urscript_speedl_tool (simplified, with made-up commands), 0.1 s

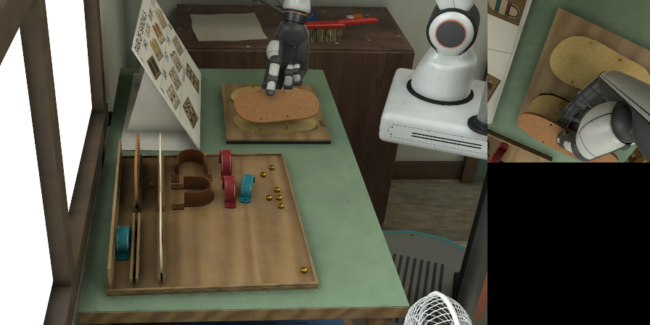R 103 836 1640, -18 41 -90, -2 91 42, 1, tips 22 55 176, 34 77 178, 9 76 177, -15 61 79, -31 60 72. Base. Camera 923, 2 54 84, 100 -4 0

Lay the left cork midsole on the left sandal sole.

speedl(in_tool([-0.005, 0.033, 0.008, -0.02, 0.03, -0.09]), a=5)
rq_move(255)
set_thumb([0.000, 0.000, 0.000])
set_index([0.000, 0.000, 0.000])
set_middle([0.000, 0.000, 0.000])
set_ring([0.000, 0.000, 0.000])
set_little([0.000, 0.000, 0.000])
set_base([0.000, 0.000, 0.00])
